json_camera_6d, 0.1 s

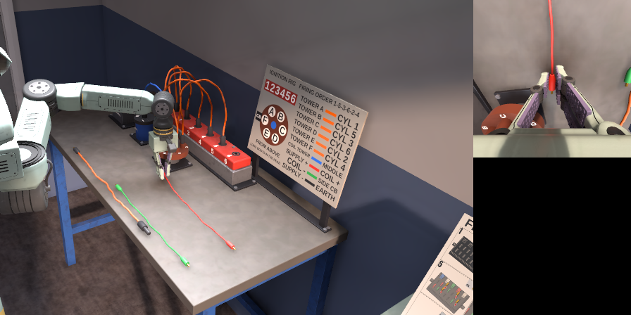R -247 47 1646, -7 87 49, -87 19 -45, 11. Base. Camera 909, 7 -87 -50
{"arm": {"position": [-0.247, 0.047, 1.646], "rotation": [0.488, 0.459, -0.742, -0.870, 0.191, -0.454], "gripper": 0.011}, "base": [0.000, 0.000, 0.000]}

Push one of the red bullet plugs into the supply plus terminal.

{"arm": {"position": [-0.270, 0.016, 1.634], "rotation": [0.525, 0.375, -0.764, -0.847, 0.138, -0.514], "gripper": 0.000}, "base": [0.000, 0.000, 0.000]}
